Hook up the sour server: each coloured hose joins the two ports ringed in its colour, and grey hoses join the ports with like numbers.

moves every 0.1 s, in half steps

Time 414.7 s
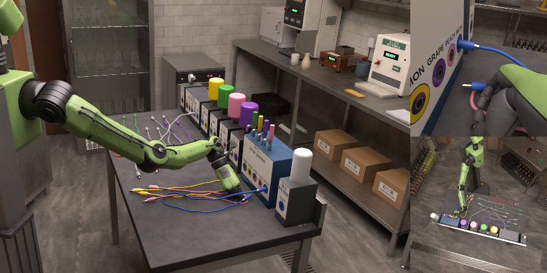C525 R543715572542590512523502403000t518536606i519553608m506544565r490541558e463659542

R500496500r500501499
R500490500
R500480500497502501500t500504499
R500472500t500503499i500497499m500500501r500500501
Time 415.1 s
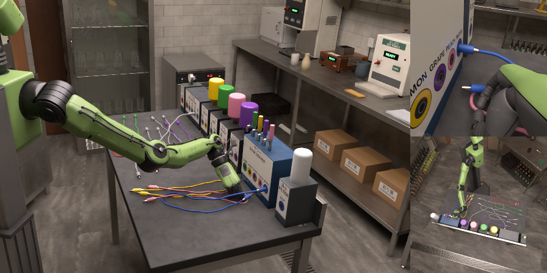C525 R543712573542590510522501403000t518536606i519553608m506544564r490542557e464659542

R499464502497500498500m500500502r500500502
R500464500497500498500m500499503
R500478500r500500502
hold
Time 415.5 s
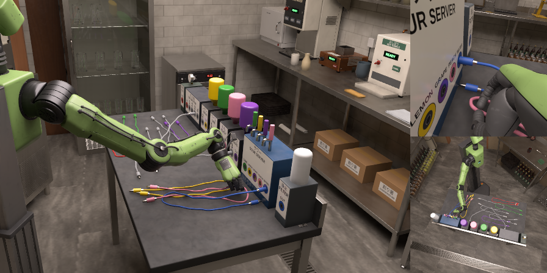C525 R543707573543590508522499402000t518536607i519553608m507543567r490542560e465657541

R498498499
hold
hold
R487504516503500499500m500500501
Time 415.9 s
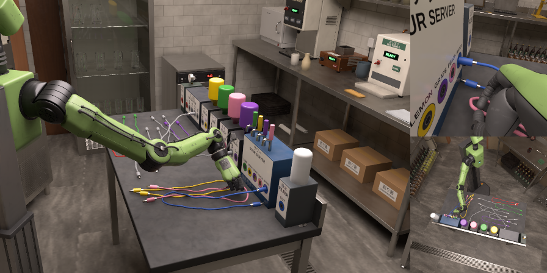C525 R543706573543590508522499402000t518536607i519553608m507543567r490542560e465657541

R475508531506498502500
R466508540507498504500
R462504542507498504500
R466500537505498503500
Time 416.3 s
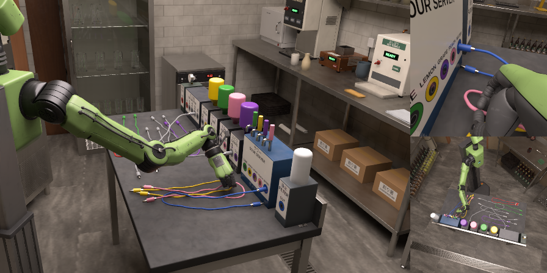C525 R535708582541590513523504403000t517536607i519553608m507543568r490542560e463660543

R474498528505498503500
R487498516
hold
hold
hold
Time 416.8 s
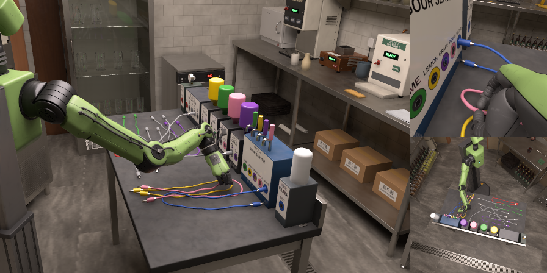C525 R533708584540591515524506403000t517536607i519553608m507543568r490542560e462661544

R499496502
R499488502e500490500
R500478500e500478500
R498466499e500466500
